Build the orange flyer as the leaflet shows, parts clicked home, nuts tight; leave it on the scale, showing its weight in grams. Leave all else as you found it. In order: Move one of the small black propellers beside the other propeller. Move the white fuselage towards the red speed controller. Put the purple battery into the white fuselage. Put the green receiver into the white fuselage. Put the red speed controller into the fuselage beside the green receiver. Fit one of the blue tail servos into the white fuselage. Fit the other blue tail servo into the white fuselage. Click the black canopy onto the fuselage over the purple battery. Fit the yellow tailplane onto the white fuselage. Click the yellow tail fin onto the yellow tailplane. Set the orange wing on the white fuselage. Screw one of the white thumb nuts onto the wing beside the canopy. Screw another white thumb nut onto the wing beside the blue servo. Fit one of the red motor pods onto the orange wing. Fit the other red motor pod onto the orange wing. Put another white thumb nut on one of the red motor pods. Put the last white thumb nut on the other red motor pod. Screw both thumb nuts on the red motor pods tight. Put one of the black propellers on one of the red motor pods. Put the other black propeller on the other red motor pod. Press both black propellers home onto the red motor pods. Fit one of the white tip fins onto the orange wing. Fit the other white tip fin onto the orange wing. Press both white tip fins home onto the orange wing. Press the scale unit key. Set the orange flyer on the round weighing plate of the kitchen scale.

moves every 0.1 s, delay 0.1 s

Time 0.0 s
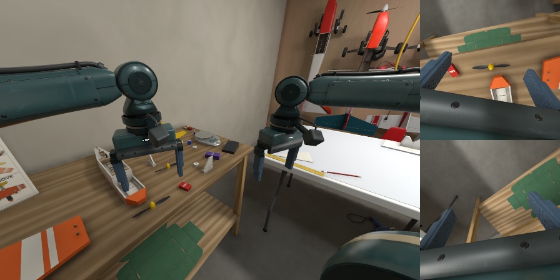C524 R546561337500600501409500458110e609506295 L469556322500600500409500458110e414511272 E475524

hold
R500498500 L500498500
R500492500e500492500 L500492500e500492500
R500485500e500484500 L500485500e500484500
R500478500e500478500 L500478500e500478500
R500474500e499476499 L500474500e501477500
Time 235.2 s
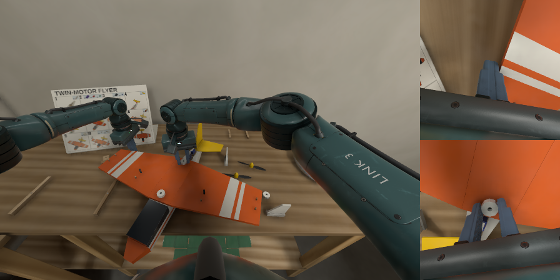C537 R476604352501600500402501481024e537533312 L417609372500600500485500401000e400541301 E500538

R500500500501552500500
R500500499501554500500
R500500499501554501500e498495500
R499500499501554501500
R499500500501554500500
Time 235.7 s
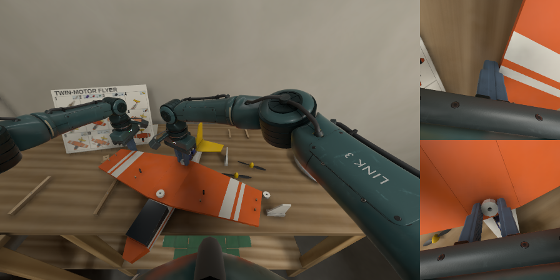C537 R476604352501600499421501562024e536531311 L417609372500600500485500401000e400541301 E500538

R499500500501551500500
R500500500501533500500e497495499
hold
R500500500500502500500
R500500500500501500500
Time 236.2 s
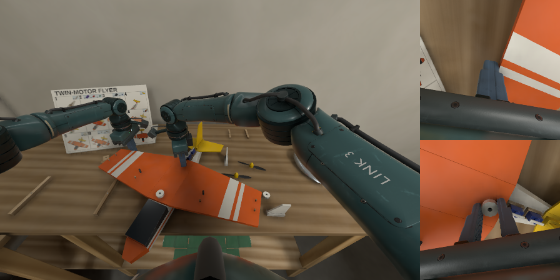C537 R475604351501600499477501597023e535529311 L417609372500600500485500401000e400541301 E500538

hold
hold
R500500500500478500511
R500500501500456500500
R500500501499446500500
R500500500499446499500e500504501
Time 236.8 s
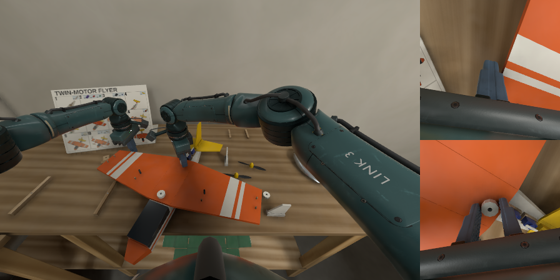C537 R475604352501600500450500586033e536530311 L417609372500600500485500401000e400541301 E500538

R500500500499446499500
R500500500499445499500e501502500
R500500500499445500500
R499500500499449500481
R499500500499467500500
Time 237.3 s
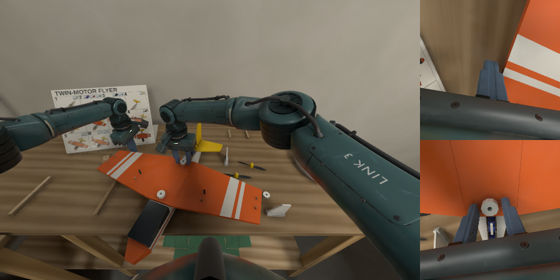C537 R475604352501600501400501506034e537532312 L417609372500600500485500401000e400541301 E500538

R500500500500487500500e499498500
hold
R500500500500503500500
R500500500500519500500
R500500500501537500490
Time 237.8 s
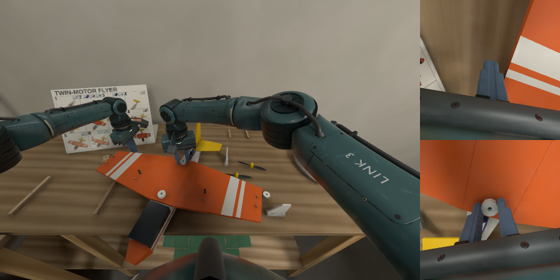C537 R475604352500600500402500479023e537532312 L417609372500600500485500401000e400541301 E500538

R500500500501547500500e497496499
R501500501501549500500
R500500501501549500500
R500500500501545500500
R500500500501529500500e498496499
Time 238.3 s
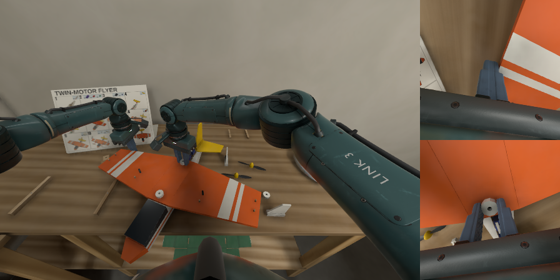C537 R475604352501600500415501552022e536532311 L417609372500600500485500401000e400541301 E500538

R500499500500512500500
hold
hold
hold
R500500499500517500500
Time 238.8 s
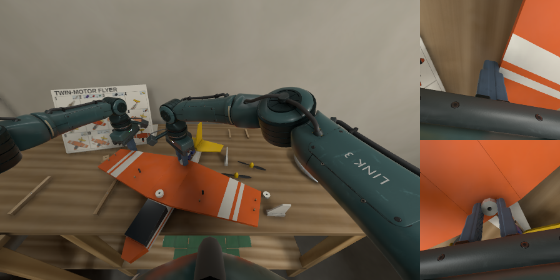C537 R475604352501600500431501573022e536530311 L417609372500600500485500401000e400541301 E500538

R500500499501532500500
R500500500501526500500
hold
hold
R500500500500501500500
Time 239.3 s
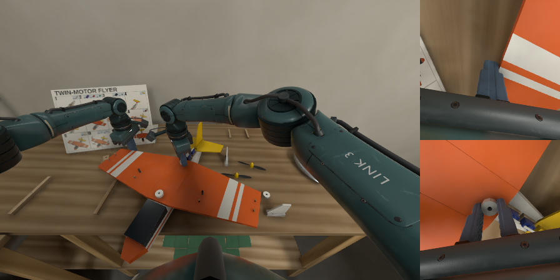C537 R475604351501600499456501590022e536530311 L417609372500600500485500401000e400541301 E500538

R500500500500504500500
R500500500501518500500e498495499
R500500500501531500500
R500500500501525500500
R500500500500511500500
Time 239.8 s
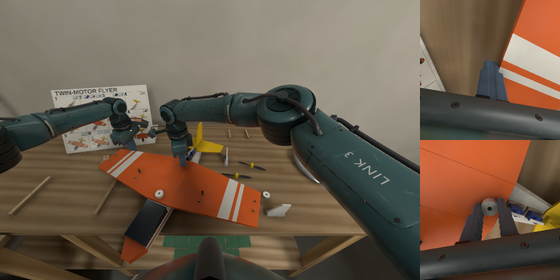C537 R475604351501600499482501598022e535529311 L417609372500600500485500401000e400541301 E500538

hold
hold
R500499500501518500500
R500499499501533500500
R500500500501526500500
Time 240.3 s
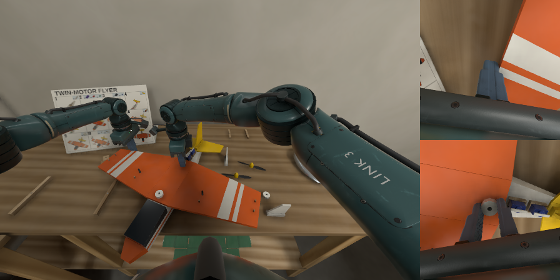C537 R475604351501600499502501600022e535529311 L417609372500600500485500401000e400541301 E500538

R500500500501511500500
hold
hold
R500500501500479500512e499500500
R500500502500457500500
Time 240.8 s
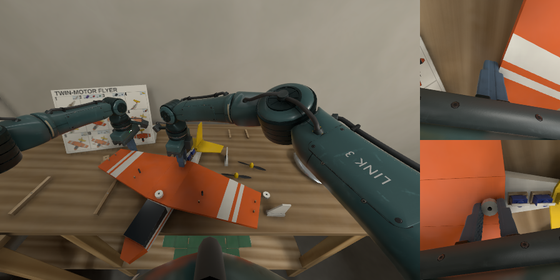C537 R475604351500600499516501599022e535529311 L417609372500600500485500401000e400541301 E500538

R499500501500446500500
R499500500499445499500e501504500
R499500499499445499500
R499500499500445499500
R499500500499446500500e501501500
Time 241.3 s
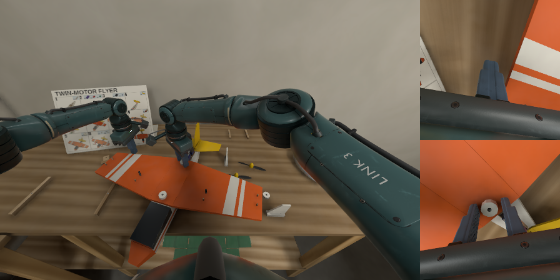C537 R475605351501600500428501570034e535531311 L417609372500600500485500401000e400541301 E500538

R499500500499449499481
R499499501500467499500
R500500500500487500500
hold
R500500500500504500500
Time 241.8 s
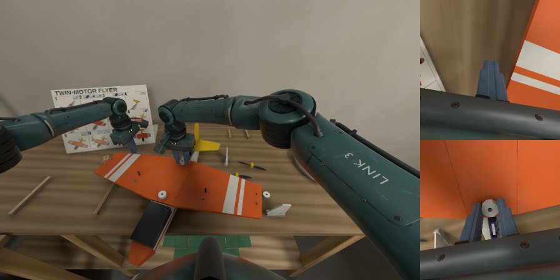C537 R475604351501600501402500518023e536532311 L417609372500600500485500401000e400541301 E500538

R500500500500523500500
R500500500500539500490
R501500501500532500500
hold
hold
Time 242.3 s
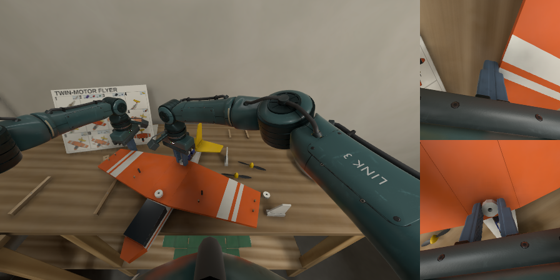C537 R475604351501600500416501554023e536532311 L417609372500600500485500401000e400541301 E500538

hold
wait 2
R500500500501501500513 L500493500
R500498500 L500486500
R500491499500501500500 L500480500
R500483500e500488498 L500480500
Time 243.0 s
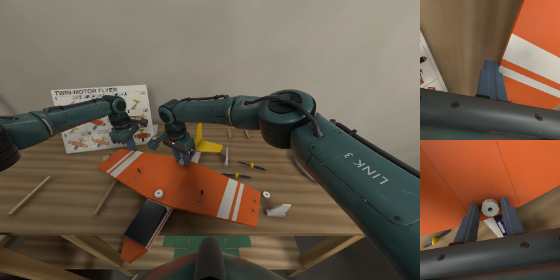C537 R475604351501600501416500555036e536531311 L417606372500600500485500401000e399540300 E500538

R500482500 L500483500
R500483499 L500487500
R501481499 L499484500
R504476498500499500500 L497479499500502500540e499487499
R520477494500495500500 L487481497500511500540
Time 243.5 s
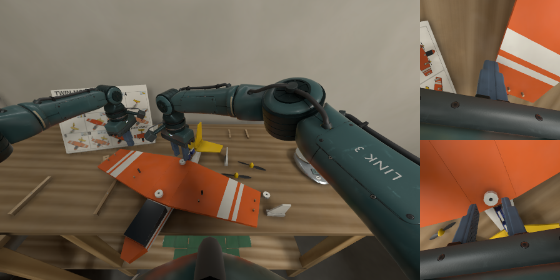C537 R475595351501600501417500555036e537526311 L417598372500600500485500401000e399536300 E500538

R538482488499490500500 L475486494500520500540
R550487485499487500500e556475502 L465494492500527500539
R553490483499485499500 L462498491500531500500
R554491482499485499500 L460500490500532501500
R554492482499485500500 L461501490500532501500
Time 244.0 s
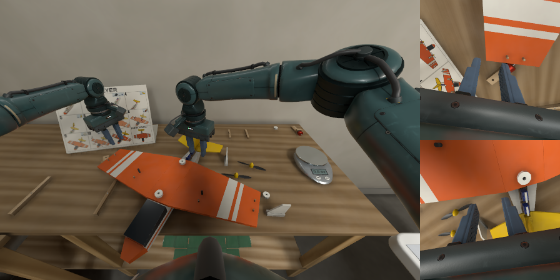C537 R493586346501600501408500540036e558515311 L404591369500600500451500413034e393534295 E500538

R554491483499486500500 L465505491500532500500
R554491483499485500500e554492483 L469510493500529500500
R554492482499485500500e552493479 L478520495500519501500
R554492482499485500500 L486530497500509501500
R554492483499485499500 L493534499
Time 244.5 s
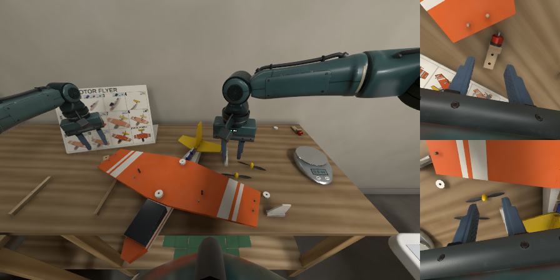C537 R521581337500600501401500515036e588510304 L387596365500600500415500447046e388537290 E500538

R554491483499485499500 L497533500
R553491482499486500500 L500525500500500500500
R553491482499486500500e543507463 L501517499e502504502
R552492483499486500500e538508462 L501508500
R548492484499487500500
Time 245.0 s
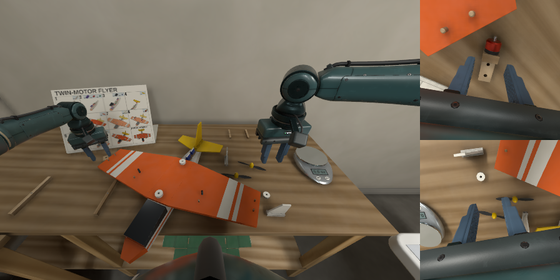C537 R546576329500600501400500492036e613513288 L385610364500600500413500450046e389542291 E500538

R540494487499489500500
R531495490499491499500
R520497494499494499500
R512498497
R505499499500499500500
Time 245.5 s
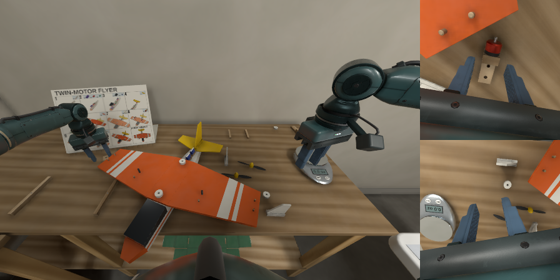C537 R568573322500600501404500471036e625519273 L385611364500600500413500450046e389542291 E500538

hold
hold
hold
L500508499
L500515498
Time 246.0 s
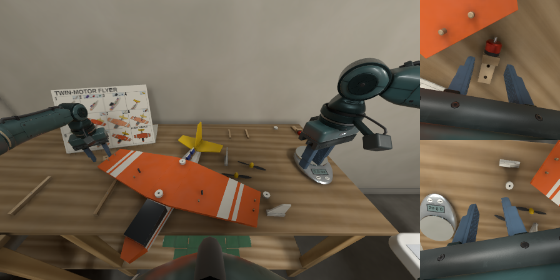C537 R569572322500600501405500470036e626519272 L385611364500600500414500450046e389542291 E500538

L499520498
L500519499
L500517499
L500512500
L500506500
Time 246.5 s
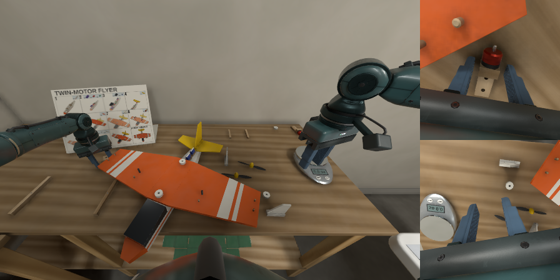C537 R569572322500600501405500470036e626519272 L385620364500600500414500450046e389546291 E500538

hold
L500500500
L500500500500500500477
hold
hold
hold
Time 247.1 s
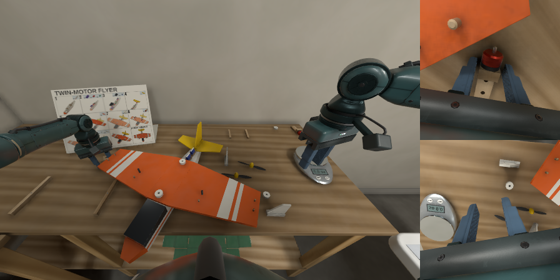C537 R569572322500600501405500470036e626519272 L385621364500600500414500450035e390547291 E500538

hold
hold
L500500500500500500494
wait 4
L500491500
L500480500
L500465500
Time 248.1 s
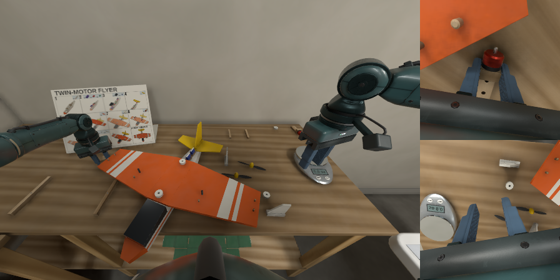C537 R569572322500600501405500470036e626519272 L385619364500600500413500450027e389546291 E500538

L499455500
Re500500500 L500447500e496476496
L500444499e498473498
L501443499
L503444497500501500500
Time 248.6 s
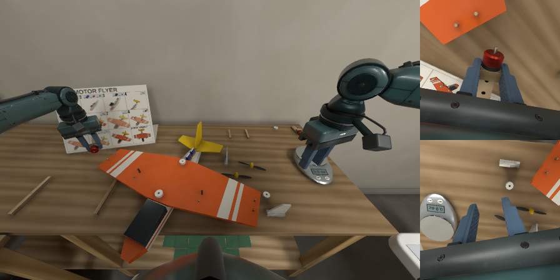C537 R569573322500600501405500470036e626519272 L385594364500600500414500450027e387536289 E500538

L509451492500507500500
L515459487500515500500
L522474482500524500500
L527487478499530500500
L530497474499533500500
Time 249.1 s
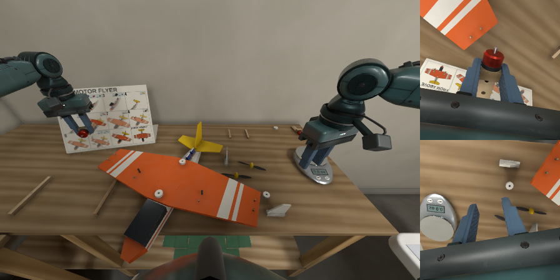C537 R569573322500600501405500470036e626519272 L392573358500600501404500473027e384528284 E500538

L532499473500534500500e489499484
L532500473500534500500e490499484
L533500473499533500500e493501489
L534501472499533499500e494501490
L535501471499533499500
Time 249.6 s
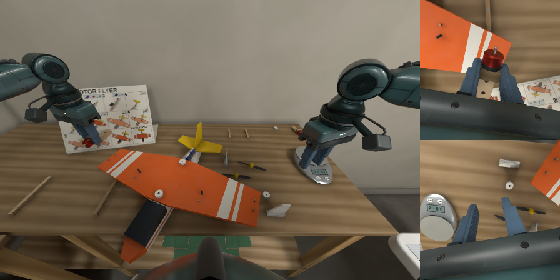C537 R569573322500600501405500470036e626519272 L409573344499600500406499533027e379528276 E500538

L534500471500533500500
L533500473500533500500
L530501474500533500500
L528500476499532500500
L525500479499527500500
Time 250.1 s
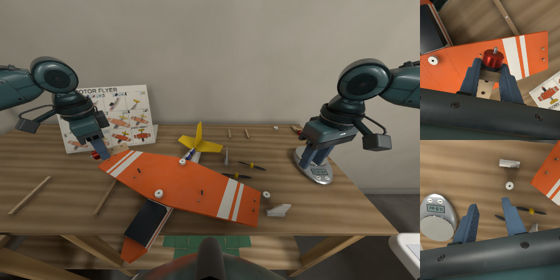C537 R569572322500600501405500470036e626519272 L426573329500600501441499581027e377529274 E500538

L521500483500522500500
L515500488500515499500
L509500492500510499500
Le501496500
L501500499
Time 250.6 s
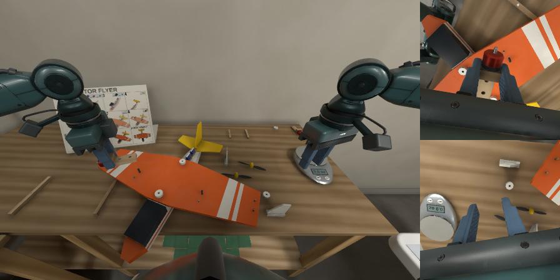C537 R569572322500600501405500470036e626519272 L434573322500600500469500595027e378529274 E500538

hold
hold
B500500501
B499497507
B497492518
B496485532
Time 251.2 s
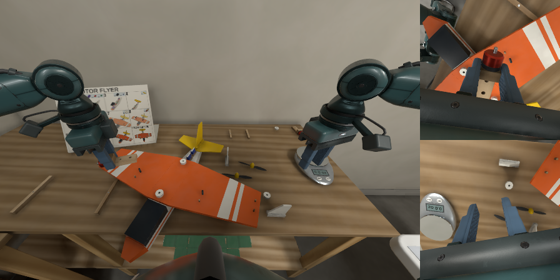C538 R569573322500600501405500470036e626519271 L434573322500600500469500595027e378528275 E500538

B495479546
L501500500 B493474557
B492470566
B492467572
B492466576
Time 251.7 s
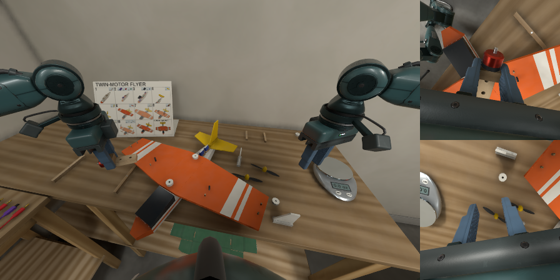C537 R569573322500600501405500470036e626519269 L435573322501600500469500595027e377528278 E500538

B492465578
B492465577
B492467574
B492470568
B493473559
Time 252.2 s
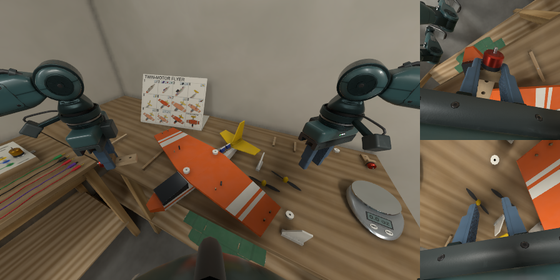C537 R569573322500600501405500470036e626519270 L434573322500600500469500595027e377528278 E500538

B494478548
B496484536
B497490524
hold
hold
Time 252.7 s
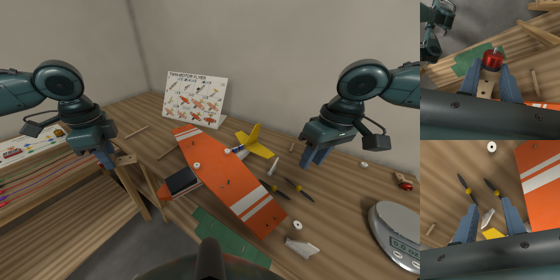C537 R569573322500600501405500470036e626519272 L434573322500600500469500595027e378528275 E500538

hold
hold
hold
hold
R501489500
R505480501500501500510
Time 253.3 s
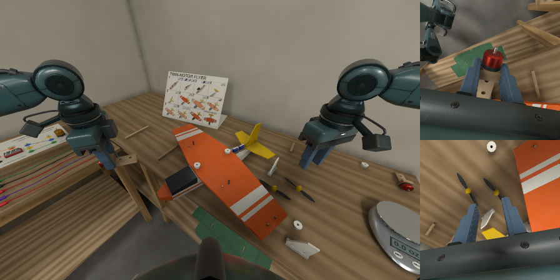C537 R569572322500600500405500470036e626519272 L434573322500600500469500595027e378528274 E500538

R522487503503504500500
R540503506505508501500
R551514507506510501500
R553517508506511501500
R553518509506511500500
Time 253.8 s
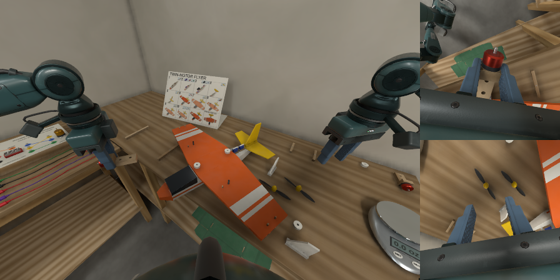C537 R583570324499600506402501480046e631525263 L434573322500600500469500595027e377528274 E500538

R553519509506511500500
R553519508506511500500
R553518508506510501500
R553518509507510501500
R554518509507511500500
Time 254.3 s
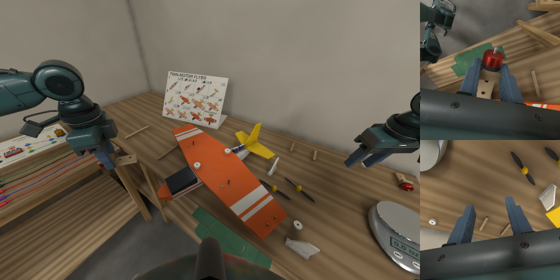C537 R615581328501598518400500501046e636536249 L434573322500600500469500595027e378528274 E500538

R554518508506511499500
R554518509506511499500
R554518509506511499500
R554518509506511498500
R554518508506511498500
